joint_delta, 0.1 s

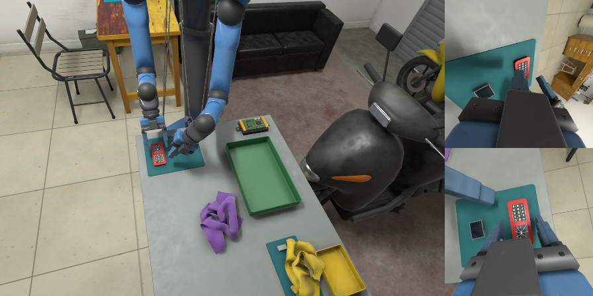R joints -31 11 109 1 -84 -2, 542 57 876, 49 32 -81, 54 -84 0, 68. L joints 6 19 101 37 -107 26, 572 137 889, 18 -55 -81, 24 -78 58, 0. Torso joints 617. Base. Camera 1146 445 1741, -62 -11 -78, -28 96 8

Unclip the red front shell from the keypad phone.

R500500469498528499497 B500500500
